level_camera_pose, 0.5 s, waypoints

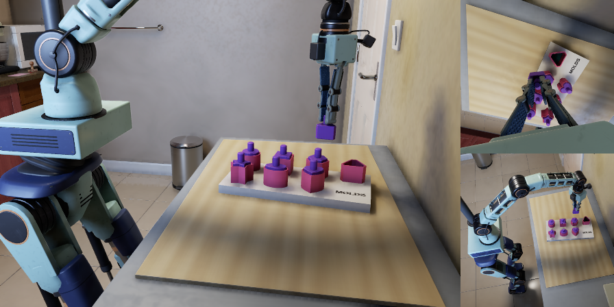R 230 221 923, -1 100 1, 35 1 -94, 14. Base. Camera 1251, 0 33 95, 100 1 0
R557555481499600501535501406014 B500500500

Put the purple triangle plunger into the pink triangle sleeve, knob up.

R571561465500600500536500407000 B499500500
